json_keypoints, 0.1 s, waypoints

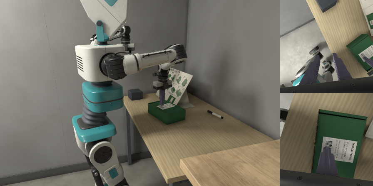R 460 4 885, 1 6 -100, 100 2 1, 0. L 310 251 1128, 0 0 -100, 87 -50 0, 40. Base. Camera -235 -1009 1342, 44 85 -29, 89 -46 -2
{"right": {"points": [459.0, -3.0, 1005.1, 449.7, 4.1, 885.3, 469.7, 4.5, 885.4]}, "left": {"points": [309.9, 250.6, 1247.5, 336.3, 235.6, 1127.6, 284.1, 265.5, 1127.5]}, "base": [0.0, 0.0, 0.000]}

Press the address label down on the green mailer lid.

{"right": {"points": [464.5, -15.4, 1045.2, 433.9, -9.7, 925.5, 493.9, -8.7, 925.2]}, "left": {"points": [308.4, 249.5, 1247.9, 336.6, 235.1, 1128.4, 284.1, 264.5, 1127.6]}, "base": [-0.1, 0.0, 0.001]}
